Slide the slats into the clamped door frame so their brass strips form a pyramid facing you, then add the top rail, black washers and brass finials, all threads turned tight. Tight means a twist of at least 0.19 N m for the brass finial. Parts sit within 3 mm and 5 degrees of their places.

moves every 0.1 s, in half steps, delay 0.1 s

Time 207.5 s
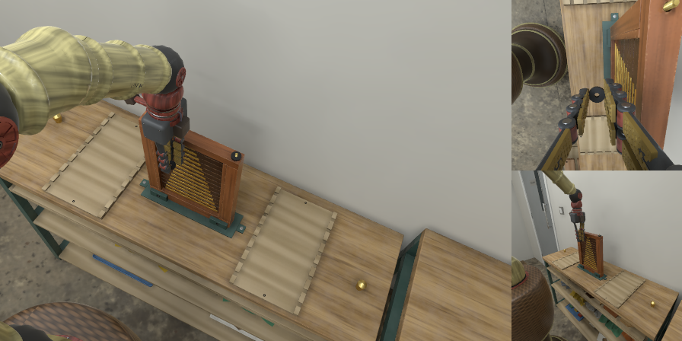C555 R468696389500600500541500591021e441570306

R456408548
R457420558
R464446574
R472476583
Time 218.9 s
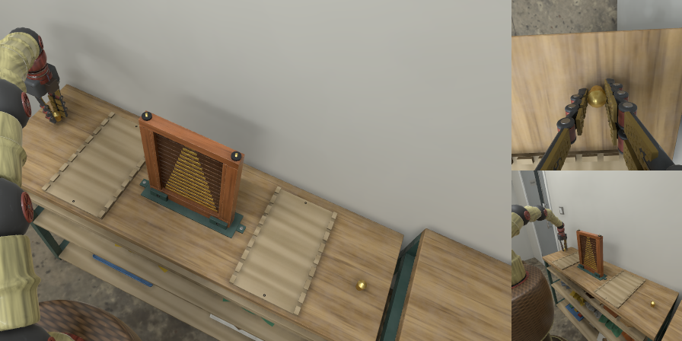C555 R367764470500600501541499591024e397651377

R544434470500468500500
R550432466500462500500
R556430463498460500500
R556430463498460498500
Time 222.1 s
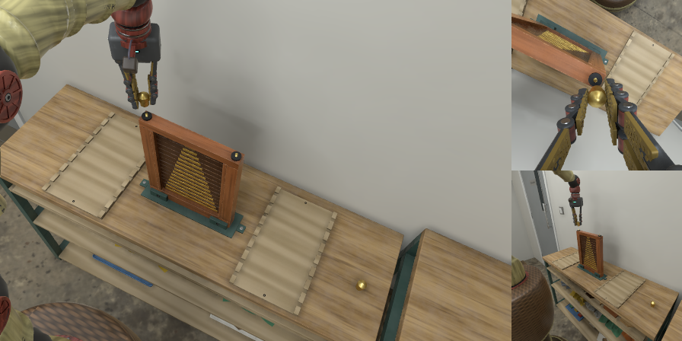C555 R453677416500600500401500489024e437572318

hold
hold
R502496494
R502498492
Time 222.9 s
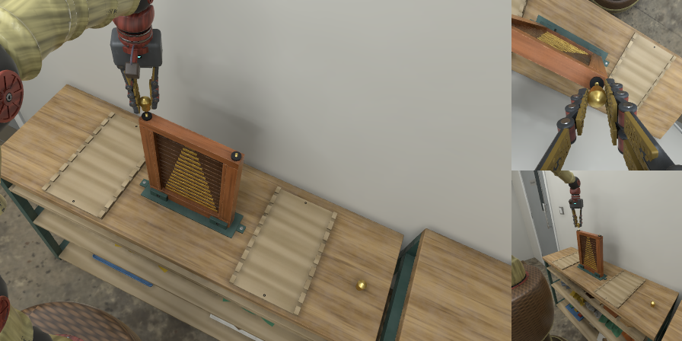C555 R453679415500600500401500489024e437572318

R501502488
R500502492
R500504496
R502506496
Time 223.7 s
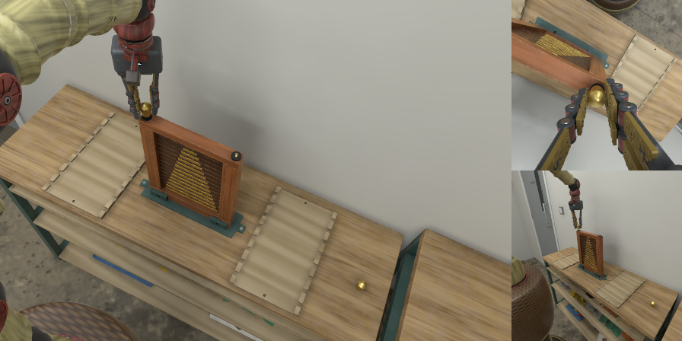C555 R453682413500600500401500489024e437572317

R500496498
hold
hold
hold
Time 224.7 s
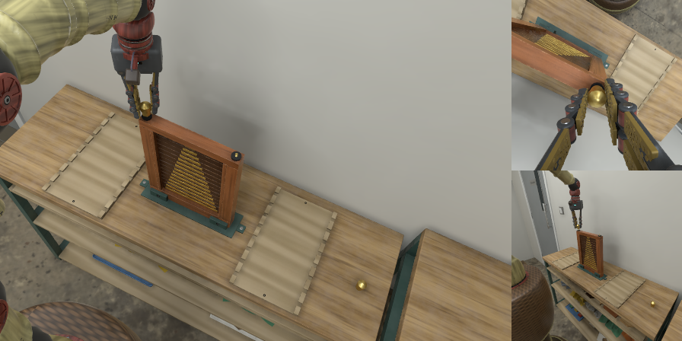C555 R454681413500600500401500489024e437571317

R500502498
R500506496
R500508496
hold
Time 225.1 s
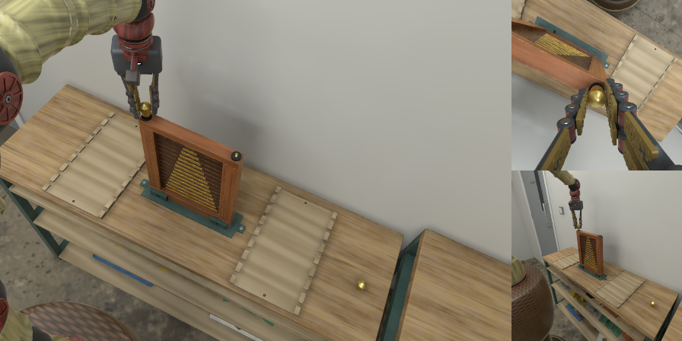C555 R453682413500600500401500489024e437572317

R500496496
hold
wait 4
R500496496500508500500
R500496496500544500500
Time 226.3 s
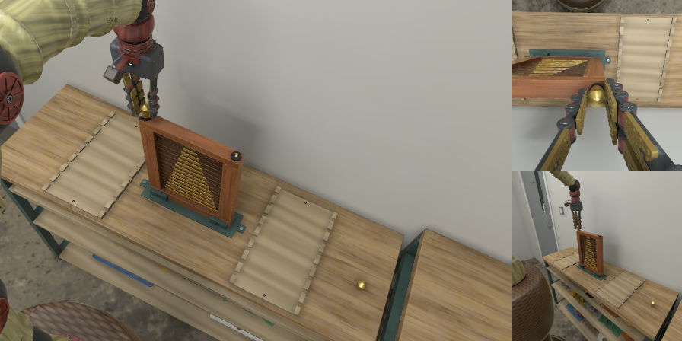C555 R453683413500600500411500545024e437572317

R500496496500612500500
R500496498500612500500
R500496498500612500500
R500496498500612500500
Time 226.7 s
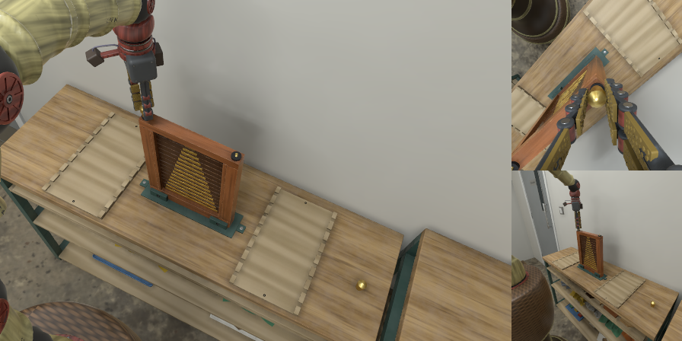C555 R453683413500600500468500595024e437572317

R500496498500612500500
R500496498500612500500
R500496498500612500500
R500496498500612500500
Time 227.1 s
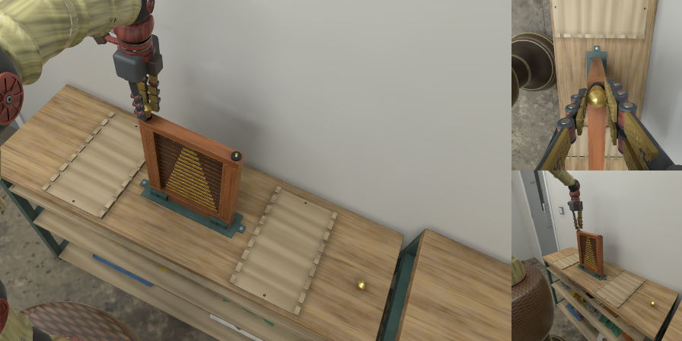C555 R453683413500600500553500585024e437572317

R500496498500612500510
R500496498500612500508
R500496498500596500500
R502496498500522500500
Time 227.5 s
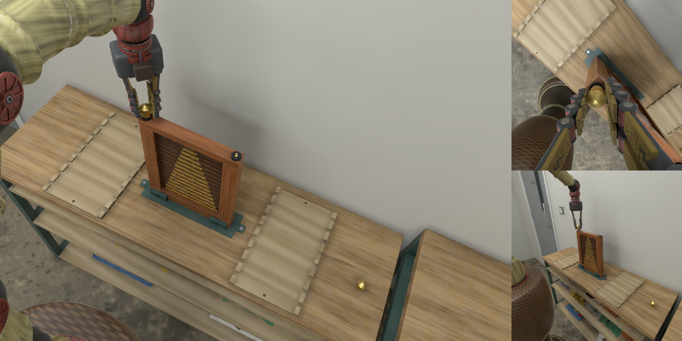C555 R453683413500600500597500525028e437572318

R502496496500440500500
R502496496500392502500
R502496496500382502500
R502496496500380500500
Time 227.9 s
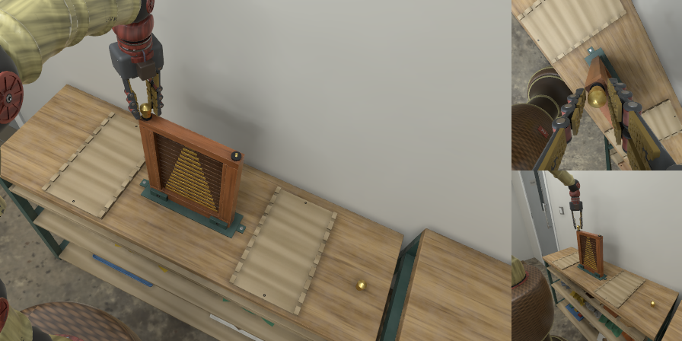C555 R453683413500600500575500566032e437572318

R500496498500380500500
R500496498500380500500
R502498496500382500500
R502496496500382502500
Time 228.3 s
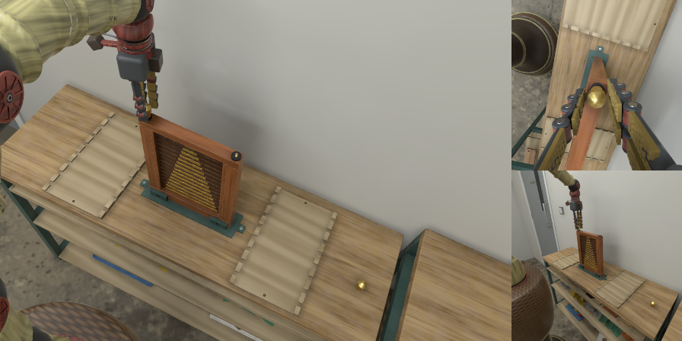C555 R453683413500600500500500600032e437572318

R502496496500382502500
R502496498502382500500
R500498496502382500500
R500496496500380500500
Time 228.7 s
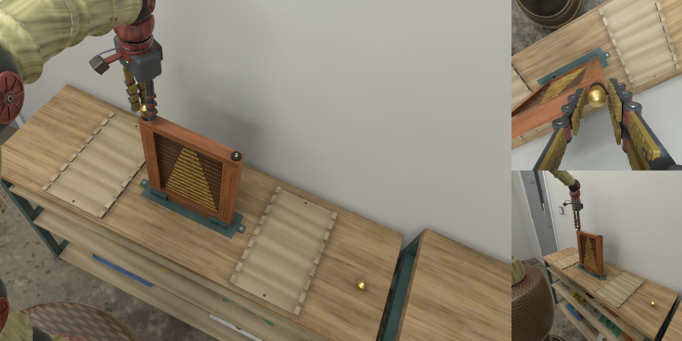C555 R453683413500600500427500568032e437572318

R500496496500380500500
R502496498500382500500
R500498498500382500500
R500498496500382500500
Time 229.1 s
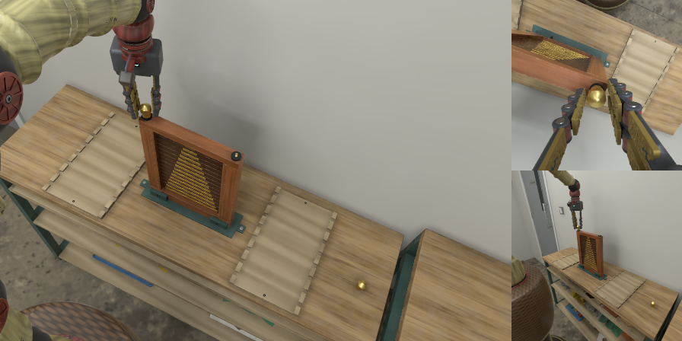C555 R453683413500600500400500491032e437572317

R500496496500382500500
R502496496500382500500
R502496498500380500500
R502498498500380500500
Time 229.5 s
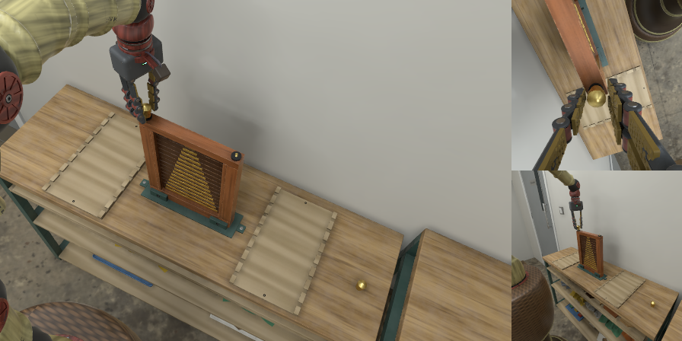C555 R453683413500600500448500414032e437572318

R500496498500382500483
R500496496500382500500
R500496496500390502500
R502496496500428502500
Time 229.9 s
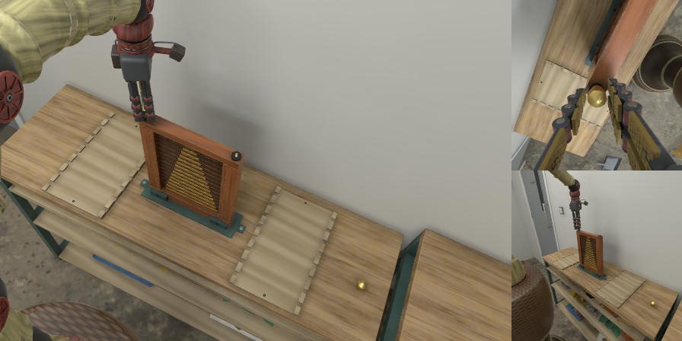C555 R453683413500600500518499402032e437572318

R502496498500470500500
hold
R500496496502500500500
hold
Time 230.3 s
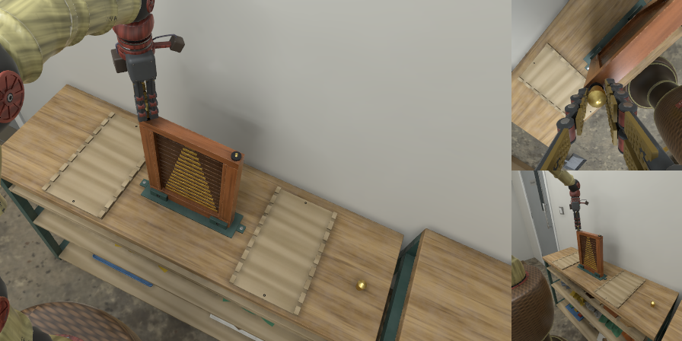C555 R453683413500600499539499408024e437572318

hold
R500496496500546500500
R500496496500592500500
R500496496500618500500
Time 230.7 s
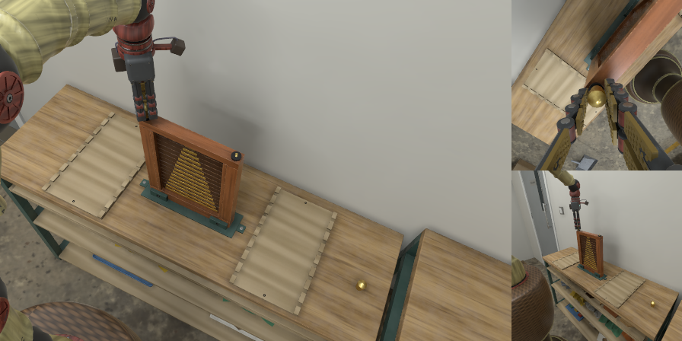C555 R453683413500600500520500402024e437572318

R500496496500618500500
R500496496500618500500
R500496496500618500500
R500496496500620500500
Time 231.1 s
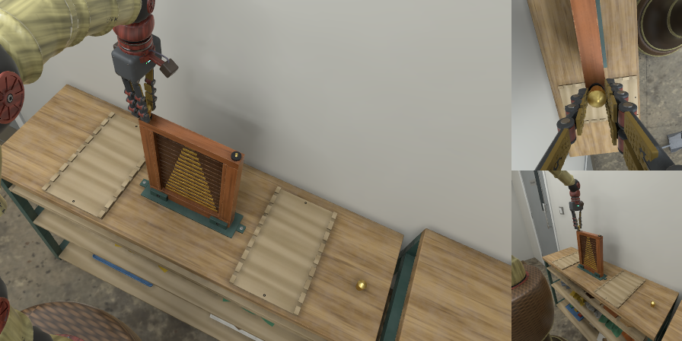C555 R453683413500600500442500419024e437572318

R500496496500620500500
R500496496500618500500
R500496496500618500500
R500496496500620500500
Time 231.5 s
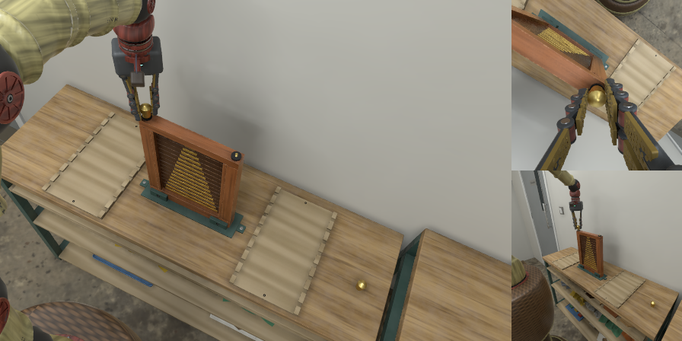C555 R453683413500600500400500499024e437572317

R500496498500620500500
R500496498500618500500
R500496498500618500500
R500496498500618500500
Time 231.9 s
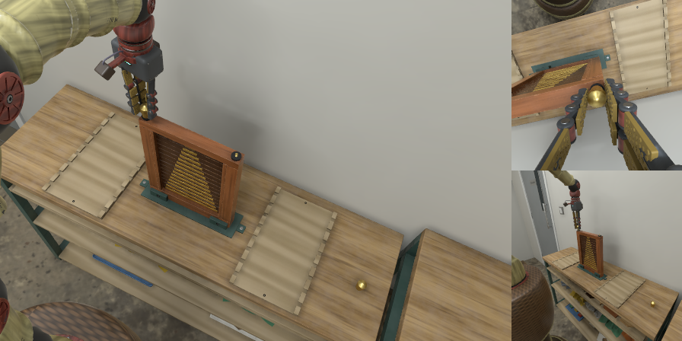C555 R453683413500600500425500566024e437572318

R500496498500618500500
R500496498500620500500
R500496498498620500500
R500496498498618500500
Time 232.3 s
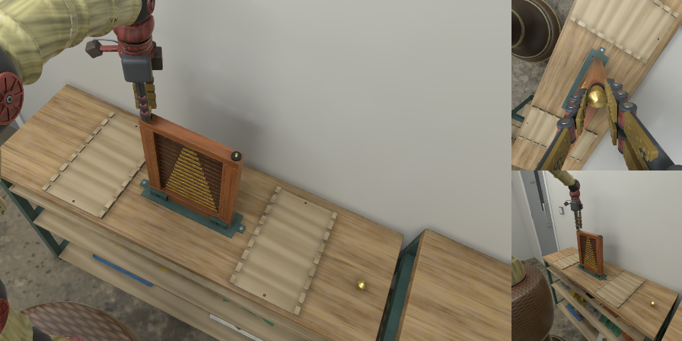C555 R453683413500600500499500600024e437572318

R500496498500618500500
R500496498500618500500
R500496498500620500510
R500496498500620500508
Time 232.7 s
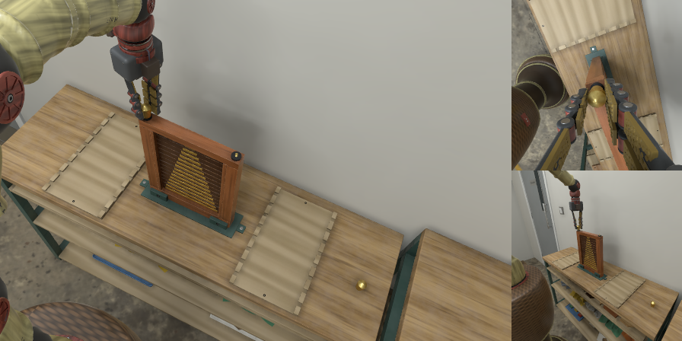C555 R453683413500600500580500560024e437572318

R502496498500604500500
R502496498500526500500
R502496496500440500500
R500496496500392500500
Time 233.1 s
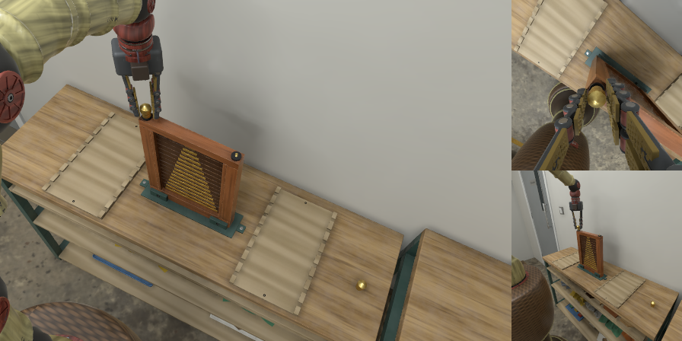C555 R453683413500600500595500532031e437572318

R500496496502382500500
R500496496502382500500
R502496496500380500500
R502496496500380500500
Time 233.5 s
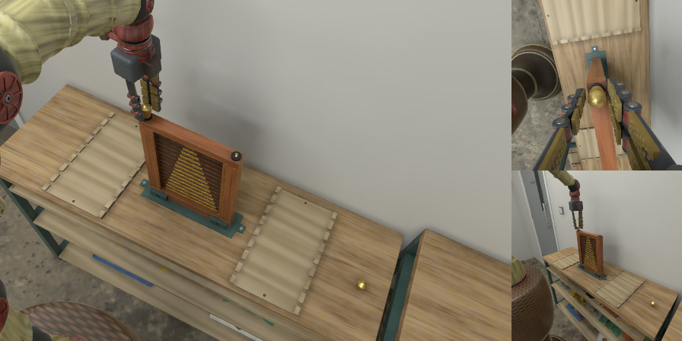C555 R453683413500600500541500591032e437572317

R502498498500382502500
R502498496500382500500
R502496496500382500500
R500496496500380500500
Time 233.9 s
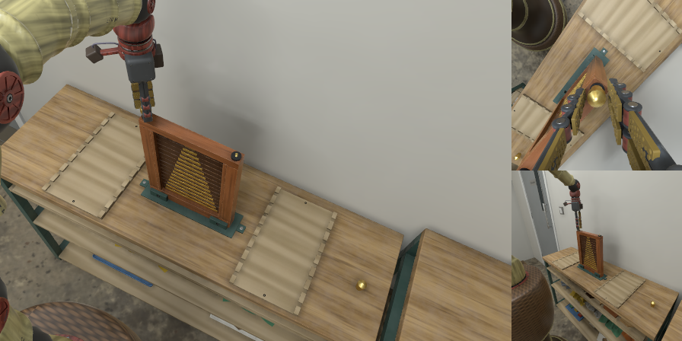C555 R453683413500600500460500592032e437572318

R500496498500382500500
R500496498500382500500
R502496498500382500500
R502496496500380500500
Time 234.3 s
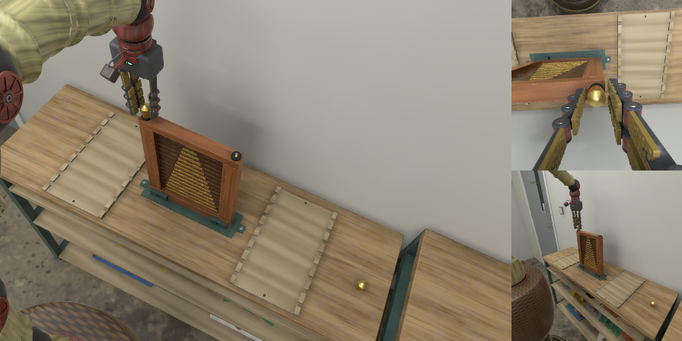C555 R453683413500600500405500532032e437572318

R502498496500382500500
R500496496500382500500
R500498496500382500500
R500496498500380500500
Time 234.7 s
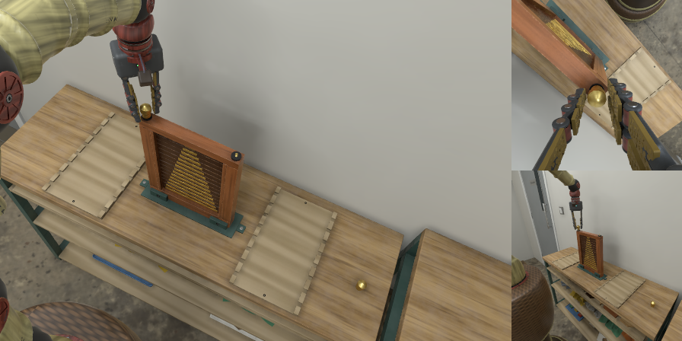C555 R453683413500600500412500452032e437572318

R500496498500380502500
R502496498500382502500
R502498496500382500483
R502498496502382500500
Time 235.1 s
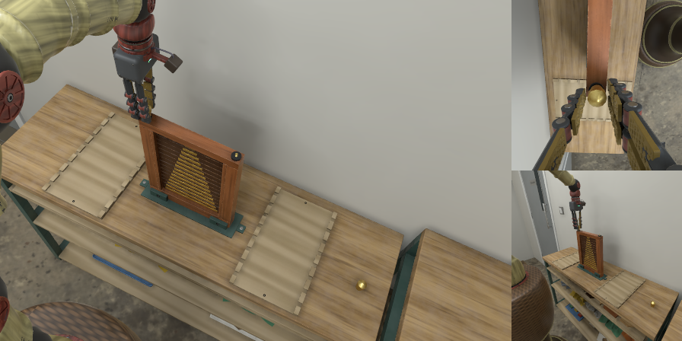C555 R453683413500600499477499403032e437572318

R500496496502388500500
R500496496500428500500
R500496496500470500500
hold
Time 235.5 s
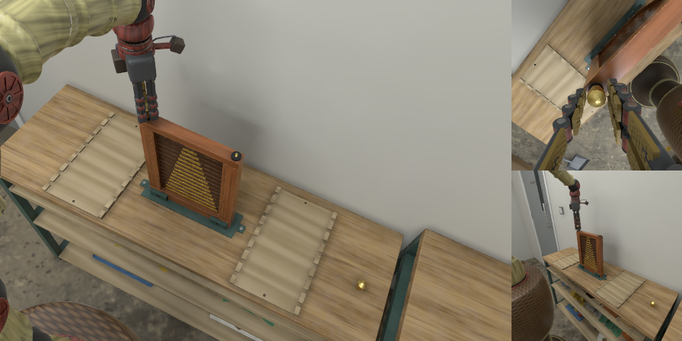C555 R453683413500600500539500408029e437572318

hold
hold
hold
R502496498500546500500
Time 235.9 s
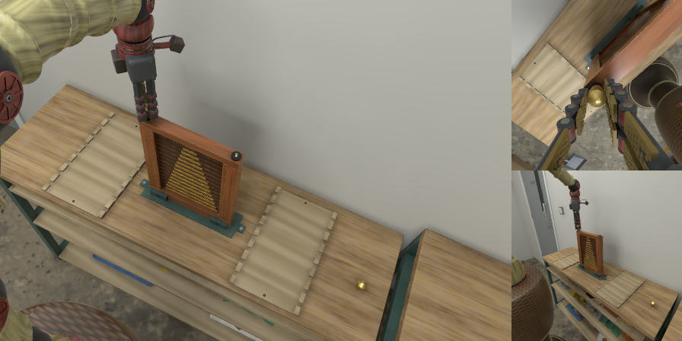C555 R453683413500600500539500408024e437572318

R502496498500592500500
R502496496500618500500
R502496496500618500500
R502496496500618500500
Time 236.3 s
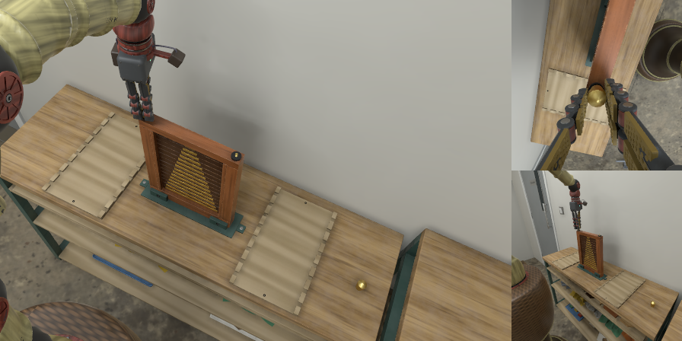C555 R453683413500600500479500402024e437572318

R502496496500614500500
R502496496500588500500
R500496496500560500500
R500496496500544500500
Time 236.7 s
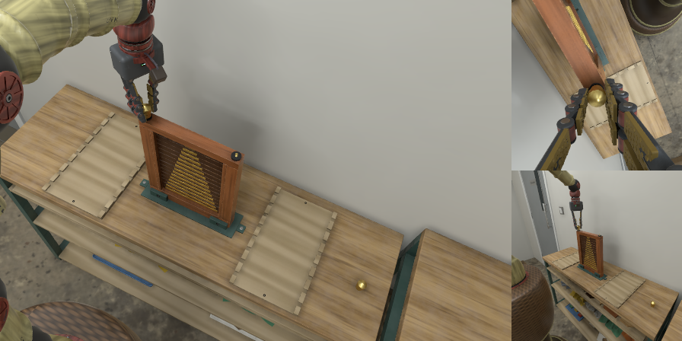C555 R453683413500600500421500438024e437572318

R500496496500540500500
R500496496500538500500
R500496496500544500500
R500496496500570500500
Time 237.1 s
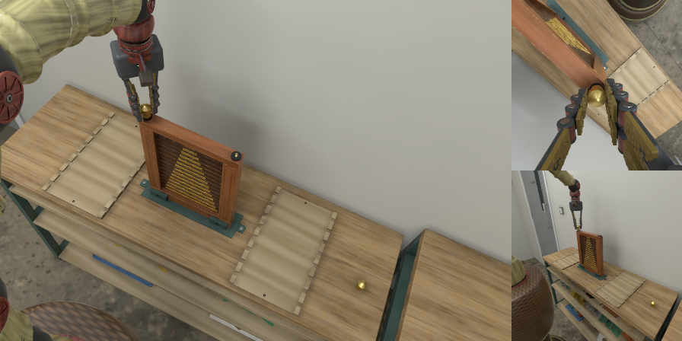C555 R453683413500600500407500463024e437572318

R500496496500598500500
R500496496500614500500
R500496496500614500500
R500496496500588500500
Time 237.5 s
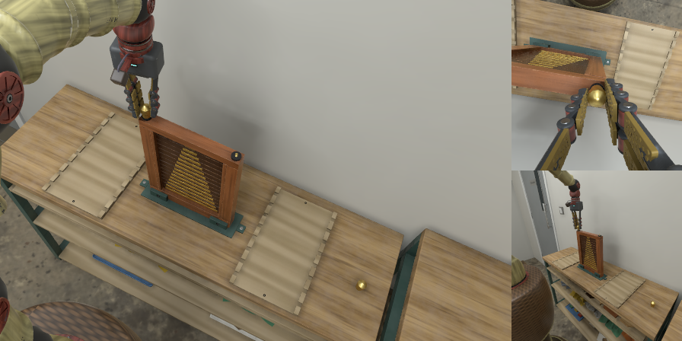C555 R453683413500600500405500530024e437572317

R500496496500560500500
R500496496500542500500
R500496496498540500500
R500496496498538500500
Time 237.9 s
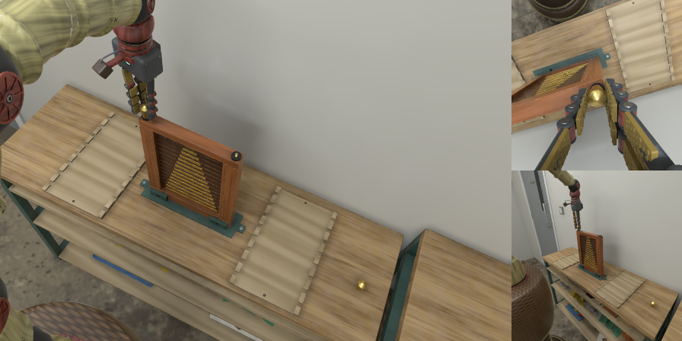C555 R453683413500600500426500567024e437572317

R500496496500544500500
R500496496500570500500
R500496496500598500500
R500496496500614500500
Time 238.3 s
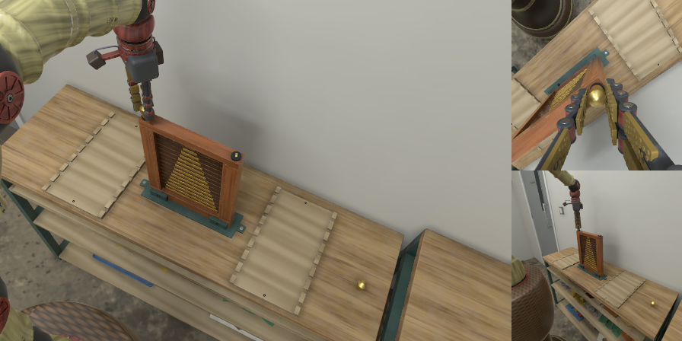C555 R453683413500600500459500591024e437572318

R500496498500618500500
R500494498500620500500
R500494498500620500500
R500494498500618500500
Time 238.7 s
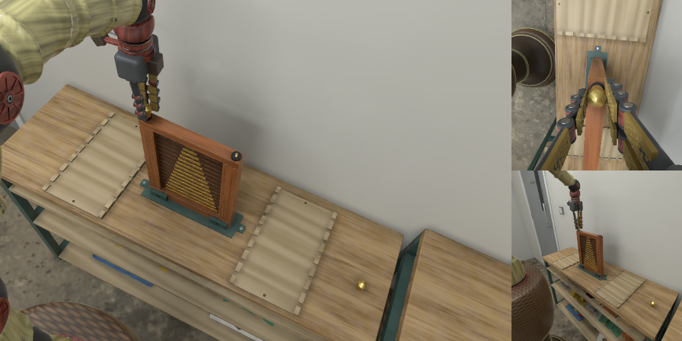C555 R453683413500600500539500592024e437572318

R500494498500614500510
R500494498500588500508
R500494498500560500500
R500494498500542500500
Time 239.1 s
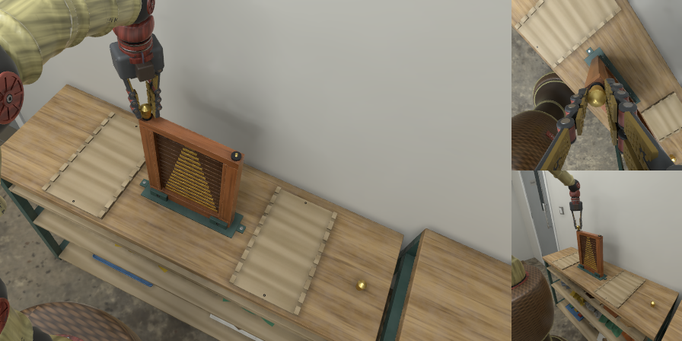C555 R453683413500600500589500545024e437572318

R500494498500538500500
R502496496500538500500
R502498496500530500500
R502498496500478500500
